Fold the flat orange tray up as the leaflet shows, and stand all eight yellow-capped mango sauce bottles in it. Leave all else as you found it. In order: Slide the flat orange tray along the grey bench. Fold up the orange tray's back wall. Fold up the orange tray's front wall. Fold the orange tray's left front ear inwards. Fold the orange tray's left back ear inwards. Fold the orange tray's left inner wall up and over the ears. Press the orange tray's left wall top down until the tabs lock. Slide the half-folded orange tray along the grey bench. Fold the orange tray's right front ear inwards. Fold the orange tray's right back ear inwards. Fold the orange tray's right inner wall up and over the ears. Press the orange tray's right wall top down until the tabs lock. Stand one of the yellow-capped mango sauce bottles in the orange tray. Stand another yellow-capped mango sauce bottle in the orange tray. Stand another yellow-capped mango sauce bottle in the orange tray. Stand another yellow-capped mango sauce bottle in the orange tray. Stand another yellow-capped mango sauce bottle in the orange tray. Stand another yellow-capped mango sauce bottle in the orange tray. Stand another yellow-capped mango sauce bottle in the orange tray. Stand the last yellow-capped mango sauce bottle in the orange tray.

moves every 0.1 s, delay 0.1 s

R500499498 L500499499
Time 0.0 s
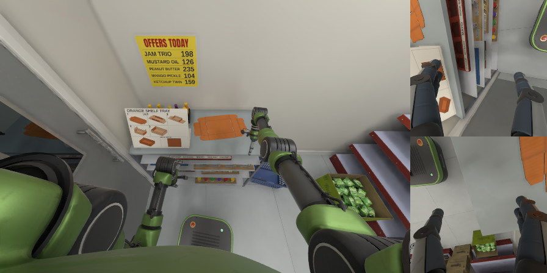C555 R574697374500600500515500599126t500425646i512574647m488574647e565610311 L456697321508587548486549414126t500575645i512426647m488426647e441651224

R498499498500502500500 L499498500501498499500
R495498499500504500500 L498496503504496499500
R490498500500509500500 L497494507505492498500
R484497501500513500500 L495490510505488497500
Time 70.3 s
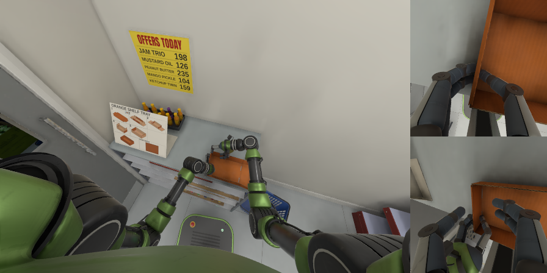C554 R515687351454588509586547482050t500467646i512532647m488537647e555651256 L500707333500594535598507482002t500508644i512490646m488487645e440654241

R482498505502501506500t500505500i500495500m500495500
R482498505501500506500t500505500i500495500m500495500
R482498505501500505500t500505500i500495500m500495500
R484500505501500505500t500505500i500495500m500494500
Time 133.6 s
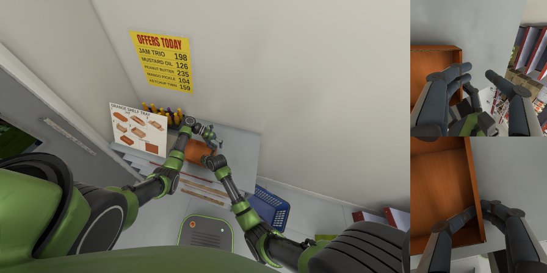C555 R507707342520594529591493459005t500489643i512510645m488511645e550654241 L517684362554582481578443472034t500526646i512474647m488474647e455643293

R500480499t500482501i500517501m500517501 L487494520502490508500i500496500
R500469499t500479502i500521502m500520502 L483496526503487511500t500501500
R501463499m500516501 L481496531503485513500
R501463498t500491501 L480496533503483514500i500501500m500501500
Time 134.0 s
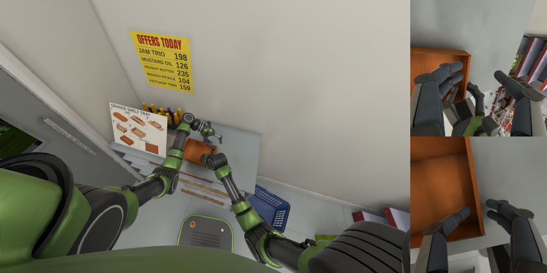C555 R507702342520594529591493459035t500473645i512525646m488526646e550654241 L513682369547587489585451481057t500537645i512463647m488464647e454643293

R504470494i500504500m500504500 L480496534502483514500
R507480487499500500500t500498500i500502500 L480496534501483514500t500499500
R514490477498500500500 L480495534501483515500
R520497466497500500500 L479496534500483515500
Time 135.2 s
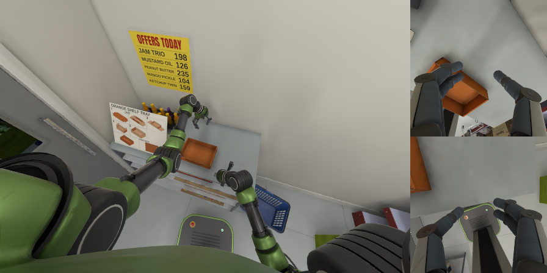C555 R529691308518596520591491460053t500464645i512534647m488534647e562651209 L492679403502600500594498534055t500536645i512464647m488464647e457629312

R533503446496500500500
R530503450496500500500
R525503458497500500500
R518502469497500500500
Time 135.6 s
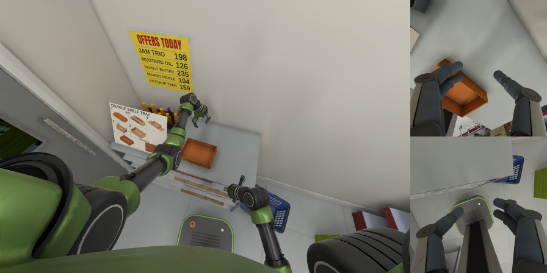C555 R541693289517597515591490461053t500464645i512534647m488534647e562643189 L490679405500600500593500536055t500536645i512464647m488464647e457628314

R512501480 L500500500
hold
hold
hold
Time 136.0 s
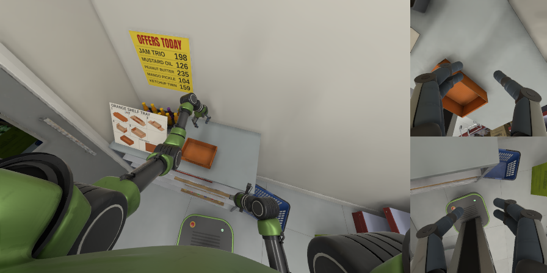C554 R546693281517598513591489461053t500464645i512534647m488534647e557638181 L491679405500600500593500536055t500536645i512464647m488464647e458628314

hold
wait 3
R500500498
hold
hold
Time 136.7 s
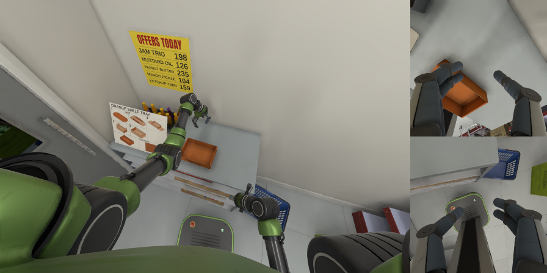C555 R546693281517598512591489461053t500464645i512534647m488534647e557638181 L491679405500600500593500536055t500536645i512464647m488464647e458628314

R499499498
hold
hold
hold
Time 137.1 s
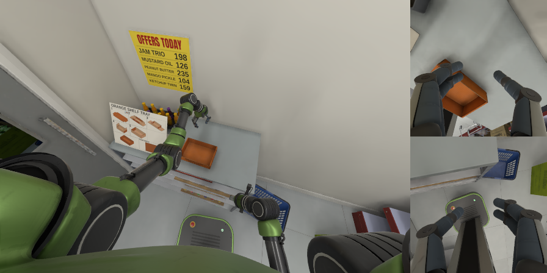C555 R546693280517598512591489461053t500464645i512534647m488534647e557638180 L491679405500600500593500536055t500536645i512464647m488464647e458628314

R500496499e498497501 L500495499e500496501
R500489499e498490501 L500488499e500488501
R500479499e499482501 L499478499e500480501
R500472499e499477502 L499471499e500475501
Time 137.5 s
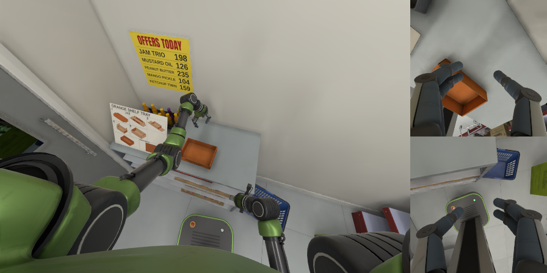C555 R546693280517598512591489461053t500464645i512534647m488534647e557639180 L491678405500600500593500536055t500536645i512464647m488464647e458629314

R500469499e499476502 L499469498e500474501
R500471499e499476502 L500470498e501474501
R499473499e500476502 L500473499e501474501
R499476499e500476501 L500475499e501474501
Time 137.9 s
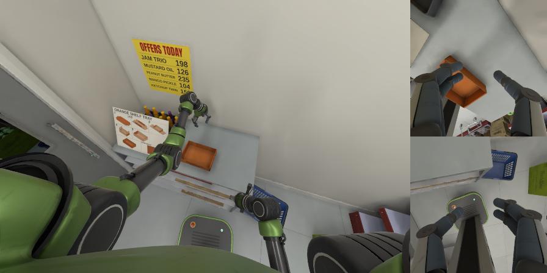C554 R546691280517598512591489461053t500464645i512534647m488534647e557639180 L491677405500600500593500536055t500536645i512464647m488464647e458629314

R499476499e500476501 L500476499e500474501
R500479499e499476501 L500479499e500475500
R500485499e499479501 L500485499e500478500
hold
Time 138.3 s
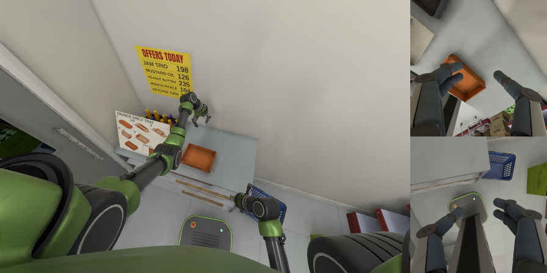C555 R546692280517598512591489461053t500464645i512534647m488534647e557639180 L491678405500600500593500536055t500536645i512464647m488464647e458629314

hold
L499499499
hold
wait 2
B501503499
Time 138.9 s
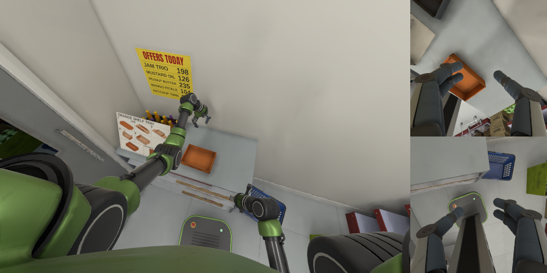C555 R546693280517598512591489461053t500464645i512534647m488534647e557638180 L491679405500600500593500536055t500536645i512464647m488464647e458628314

B501510497
B502521494
B504532492
R494499500 L494500500 B505541489
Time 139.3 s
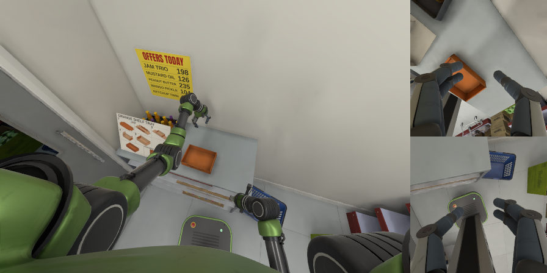C554 R545693281517598513591489461053t500464645i512534647m488534647e555638181 L489679405500600500593500536055t500536645i512464647m488464647e455628314

B506549487
B507555485
B508560484
B508563484
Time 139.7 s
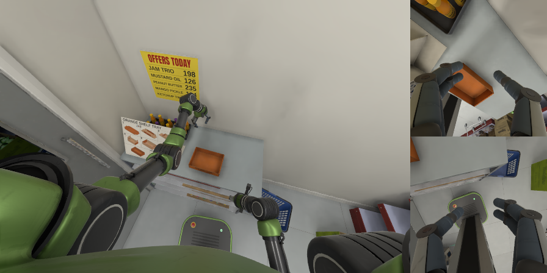C554 R545693281517598513591489461053t500464645i512534647m488534647e558638181 L490679405500600500593500536055t500536645i512464647m488464647e457628314

B508564483
B508563483
B508561484
B507557485
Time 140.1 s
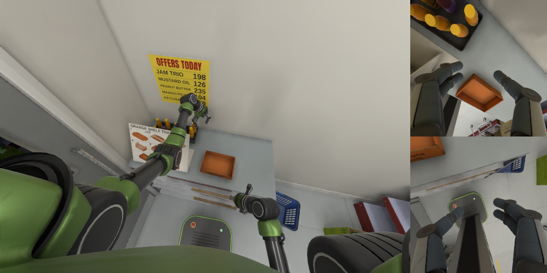C555 R546693280517598512591489461053t500464645i512534647m488534647e558638180 L491679405500600500593500536055t500536645i512464647m488464647e458628314

B507551486
B506544488
B504535491
B503526493
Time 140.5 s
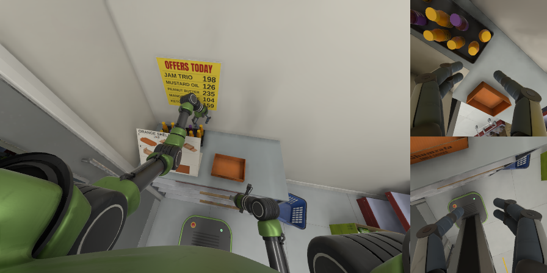C555 R547693280518598512591488461053t500464645i512534647m488534647e559638180 L491679405501600500593499536055t500536645i512464647m488464647e459628313

B502515496
hold
hold
L502501498500498500500 B500500500
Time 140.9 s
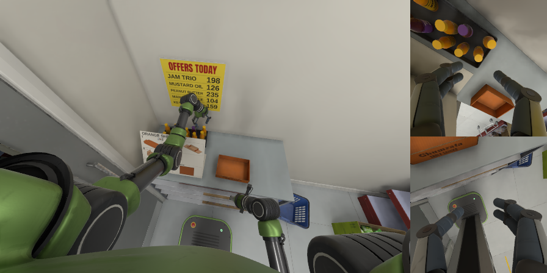C555 R547693280518598512591488461053t500464645i512534647m488534647e559638179 L492679405501600500593499536055t500536645i512464647m488464647e460628313

L500505499500495500500
L496510500500491500500
L495514501500488500500
L496518500500485500500
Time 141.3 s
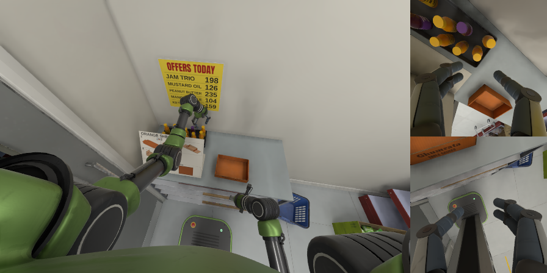C554 R545693280517598512591489461053t500464645i512534647m488534647e557638180 L490681405500600500591500541055t500536645i512464647m488464647e457629313

L498520500500484500500
L499519500501484501500
L500517500501486501500
L500514499501489501500
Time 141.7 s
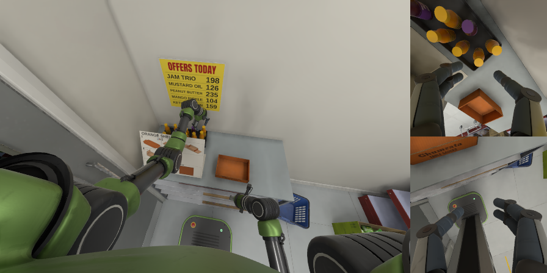C555 R546693280517598512591489461053t500464645i512534647m488534647e558638180 L490687406500600500582500557055t500536645i512464647m488464647e458631311

L499512499500493500500
L498513499500496500500
L499513499
L499509499
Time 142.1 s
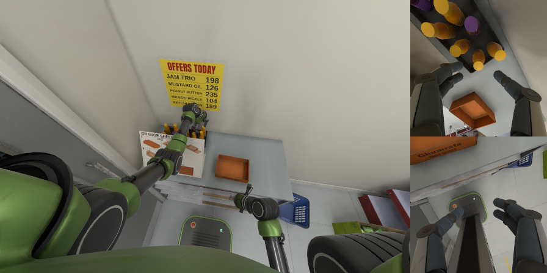C554 R546693280517598512591489461053t500464645i512534647m488534647e557638180 L489692406500600500576500565055t500536645i512464647m488464647e458631310

hold
hold
hold
L501505499t500495500i500505499m500506499
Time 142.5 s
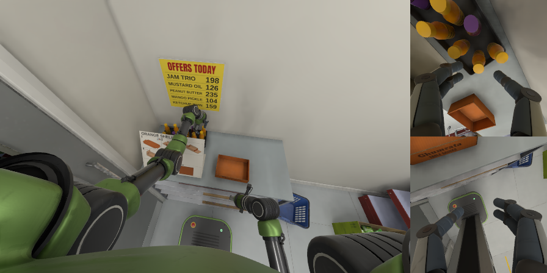C555 R546693280517598512591489461053t500464645i512534647m488534647e557638180 L489695406500600500575500566055t500536645i512464647m488464647e458631310

L502511499
L502517499t500495500i500505500m500505500
L501519499t500495500i500504500m500505500
L501518499501500499500t500495500i500504500m500505500
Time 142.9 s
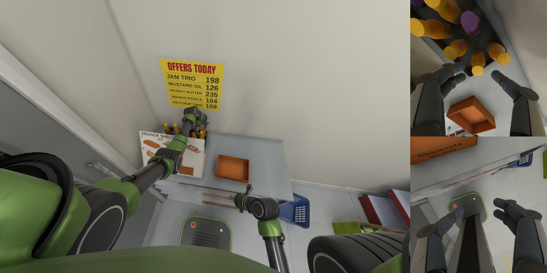C555 R546693280517598512591489461053t500464645i512534647m488534647e558638180 L490699406499600500575501566045t500531645i512469646m488470647e458631310

L500515499t500495500i500505500m500505500
L500509499t500495500i500505500m500505500
Lt500495500i500504500m500505500
Lt500496500i500504500m500505500
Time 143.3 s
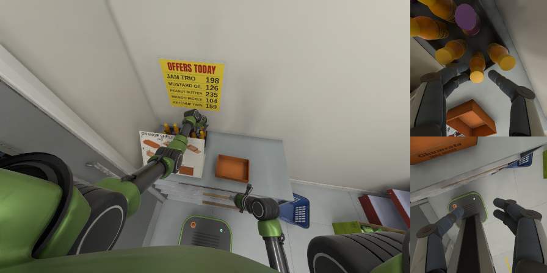C555 R546693280517598512591489461053t500464645i512534647m488534647e557638180 L490704406500600501575499566034t500525645i512474646m488475647e459630311

Lt500496500i500504500m500505500
Lt500496500i500504500m500505500
Lt500496500i500504500m500505500
Lt500496500i500504500m500505500
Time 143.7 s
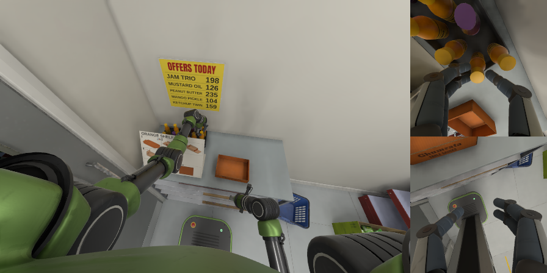C555 R546693280517598512591489461053t500464645i512534647m488534647e557638180 L490704406500600501575499566024t500520645i512478646m488481647e459630311

Lt500496500i500504500m500502500
Lt500501500i500504500m500499500
Li500504500
Li500504501
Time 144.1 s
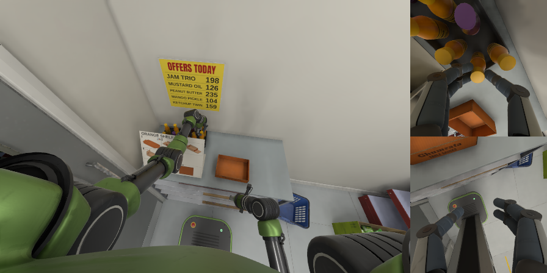C555 R546693280517598512591489461053t500464645i512534647m488534647e557638180 L490704406500600501575499566020t500519646i512483646m488481647e459630311

Li500504500
Li500505500m500501500
Lt500499499i500502499m500502499
Lt500495499i500503499m500504499
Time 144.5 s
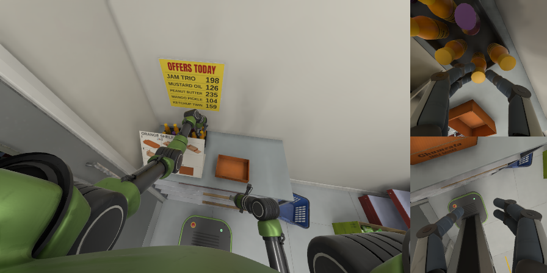C555 R546693280517598512591489461053t500464645i512534647m488534647e558638180 L490704406500600501575499566020t500521646i512486647m488481647e459630311

L499498499t500494498
L499492499i500503499m500503499
L499483499i500504498m500504498
L500469499t500494498i500505498m500505498
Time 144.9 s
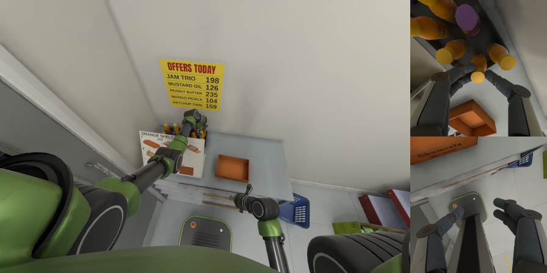C555 R546693280517598512591489461053t500464645i512534647m488534647e557638180 L490703406500600500575499566017t500519645i512486647m488483646e458630311

L501459498i500506498m500506498
L505456495t500493498i500506498
L509462491499501500500t500492497i500507497m500507498
L517472485499502500500t500491497m500508498
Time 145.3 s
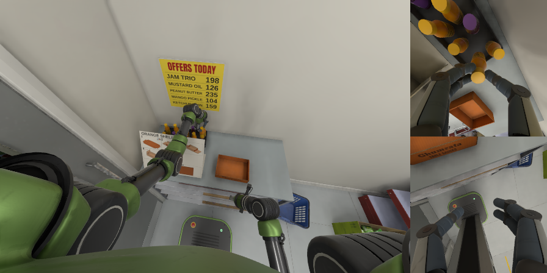C555 R546693280517598512591489461053t500464645i512534647m488534647e558638180 L491690405500600501575499566016t500518645i512487646m488483646e458632309

L526481479500503500500
L536489471500505500500
L544494465500506500500
L548496461500507500500
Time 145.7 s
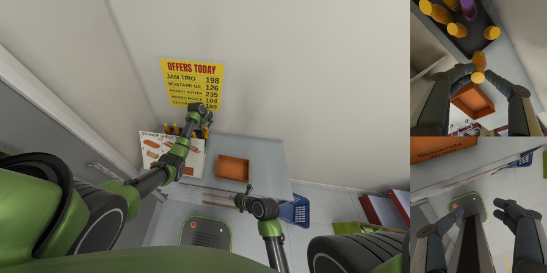C555 R546693280517598512591489461053t500464645i512534647m488534647e558638180 L501684398500600501578499562016t500518645i512487646m488483646e461635304

L550497459500507500500
L551497459500507500500
L551498459499507500500
L550498460500506500500
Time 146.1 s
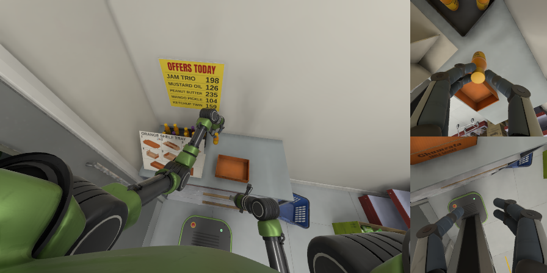C554 R546693280517598512591489461053t500464645i512534647m488534647e557638180 L518683384500600501583499556016t500518645i512487646m488483646e466639297

L550498460500506500500
L550497459500507500500
L550497459500507500500
L550497459500507500500
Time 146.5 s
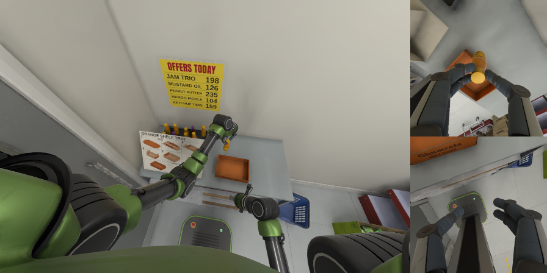C554 R546693280517598512591489461053t500464645i512534647m488534647e557638180 L536683370500600501587500549016t500518645i512487646m488484646e472640291

L550497460500507499500
L549497461499507499500
L546499463499506499500
L539504468500505500500
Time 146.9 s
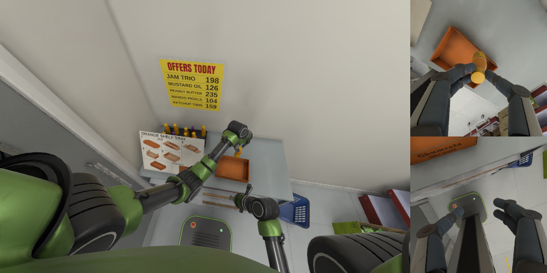C554 R546693281517598512591489461053t500464645i512534647m488534647e557638180 L554682357500600500591500541016t500518645i512487646m488484646e479640287

L531511474500504500500
L520522482
L512532488500502499500
L505539494
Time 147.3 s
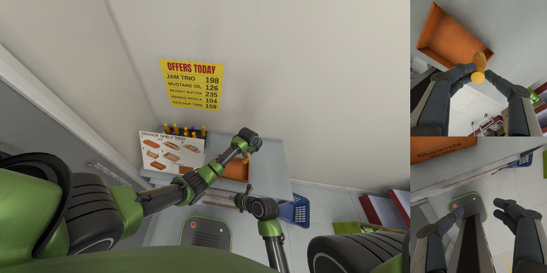C554 R546693281517598512591489461053t500464645i512534647m488534647e557638181 L565687349499600500593500537016t500518645i512487646m488484646e484638285

L502540497
L499534499
L499525499i500506498m500509496
L499517499
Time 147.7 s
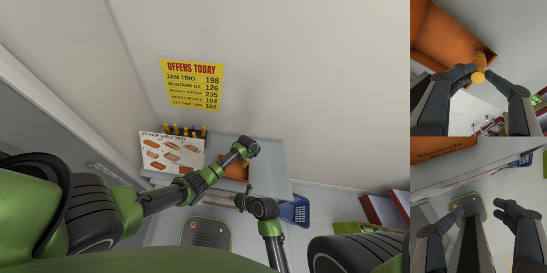C554 R546693281517598512591489461053t500464645i512534647m488534647e557638180 L566701348500600500593500536016t500518645i512487646m488484646e485638284

L499512499
L499507499
hold
hold
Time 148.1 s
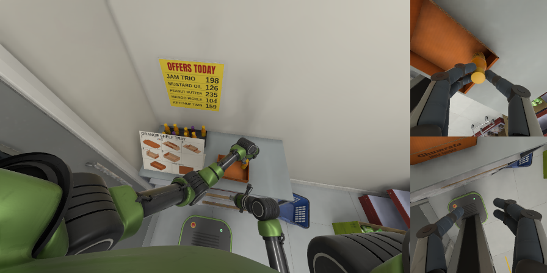C554 R546693281517598512591489461053t500464645i512534647m488534647e557638181 L566705348500600500593500536016t500518645i512487646m488484646e485638285

hold
L498500499t500495499i500503499m500504499
L498499499t500499500i500500501m500500501
L498496499t500502500i500498500m500499500
L498490499t500503500i500497500m500497500
L498480499t500504499i500496499m500496499
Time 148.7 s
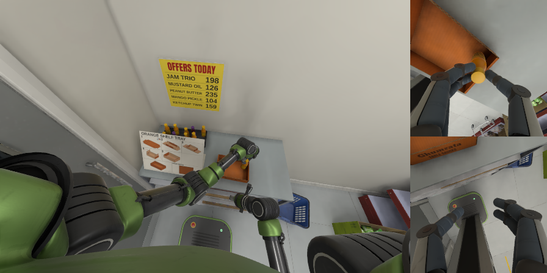C554 R546693281517598512591489461053t500464645i512534647m488534647e557638181 L566705348500600500593500536019t500520645i512486647m488482646e485638285

L498471500t500508500i500489500m500492500
L495469503500499500500t500515500i500481500m500485500
L491472507501498500500t500512501
L483480514501497500500i500489500m500490500
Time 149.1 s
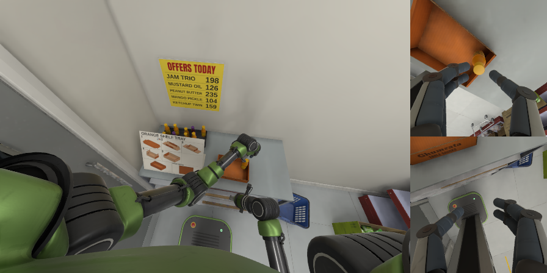C554 R546693281517598512591489461053t500464645i512534647m488534647e557638181 L565696349500600500593500537041t500531645i512473646m488472646e484639284

L475489522501495499500
L466495531501493499500t500501500
L459498537502492498500t500501500
L455498541503491498500
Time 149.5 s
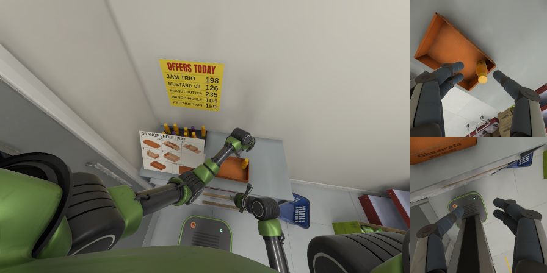C554 R546693281517598512591489461053t500464645i512534647m488534647e557638181 L556692357501600502590498543053t500535646i512466646m488465646e480640286

L453499543503491498500
L453499544503490499500
L453499543503490499500
L453499543503490499500
